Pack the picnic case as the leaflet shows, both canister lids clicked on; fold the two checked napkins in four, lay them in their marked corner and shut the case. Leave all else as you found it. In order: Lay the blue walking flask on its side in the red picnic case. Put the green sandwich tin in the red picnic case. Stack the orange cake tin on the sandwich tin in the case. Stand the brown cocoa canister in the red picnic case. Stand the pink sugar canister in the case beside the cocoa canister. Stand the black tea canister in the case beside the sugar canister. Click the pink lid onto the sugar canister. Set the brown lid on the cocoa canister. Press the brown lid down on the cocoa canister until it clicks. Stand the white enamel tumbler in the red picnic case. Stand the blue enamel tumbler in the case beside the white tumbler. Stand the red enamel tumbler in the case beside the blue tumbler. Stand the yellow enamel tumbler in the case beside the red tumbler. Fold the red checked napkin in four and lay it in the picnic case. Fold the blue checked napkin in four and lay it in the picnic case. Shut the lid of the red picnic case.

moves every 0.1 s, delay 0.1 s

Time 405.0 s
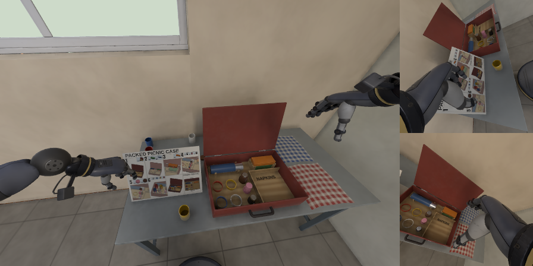C542 R598568335500600501494499600096t515488623i521606624m504606625r487607622l472604602e633574266 L427623315500600501418501443038t515490624i515416625m507457574r490460566l479461560e362562242 E497542

B546500499
B555500500
R499502505 B560500500
B562500500
B561500500
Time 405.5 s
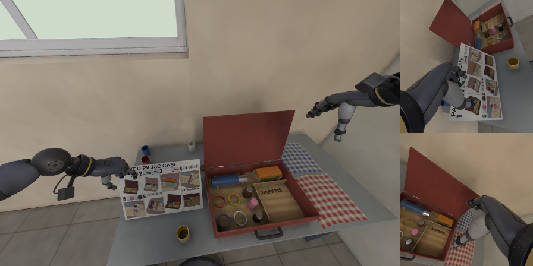C542 R598568334500600500494500600096t515488623i521606624m504606625r487607622l472604602e633574265 L427624314500600500417500444038t515490624i515416625m507457574r490460566l479461560e362562241 E497542

B556500500
B548500500
B537500500
R500498496 B524500500
B511500499
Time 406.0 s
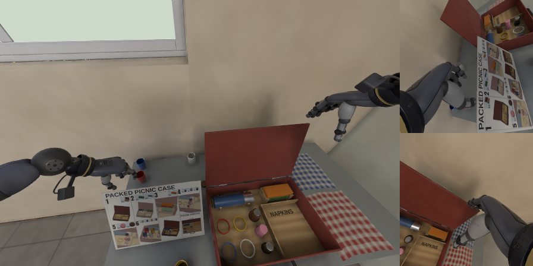C542 R598569334500600499494501600096t515488623i521606624m504606625r487607622l472604602e633574261 L427624314500600499417500444038t515490624i515416625m507457574r490460566l479461560e362561237 E497542

B502500493
B499500481
R501499497 L501498498 B499500465
R502501501 L502500502500501500500 B500500451
B500500441
